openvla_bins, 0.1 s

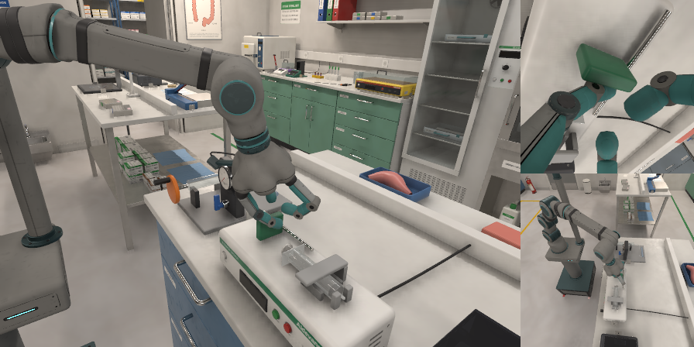R 35 96 653, 25 80 54, 79 -49 36, 19, tips 0 0 179, 25 14 132, -25 14 132. Camera 1400, 2 -91 -41

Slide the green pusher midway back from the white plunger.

128 128 129 128 128 128 26 128 128 128 128 128 128 128 128 128
